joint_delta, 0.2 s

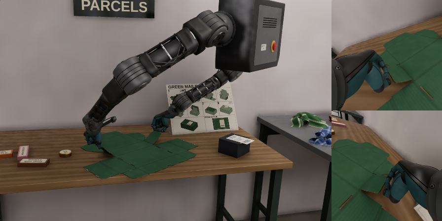R joints 42 29 -92 92 -1 -53 100, 468 -19 43, 6 23 -97, 100 0 6, 0, tips 17 39 103, 20 49 105, 7 44 65, -10 42 57. L joints 37 58 -74 75 107 -17 -29, 528 344 47, -2 -23 -97, -94 34 -6, 0, tips 18 -38 103, 20 -49 105, 7 -44 64, -10 -43 57. Torso joints 499. Base. Camera -553 1281 597, 58 -78 -25, -80 -60 3

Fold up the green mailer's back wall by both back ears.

R516449494478523478491500t501499502i500502502m500500503r500500502 L569505394560365541687500t500500502i500497502m500500503r500501502 T499 B500500500
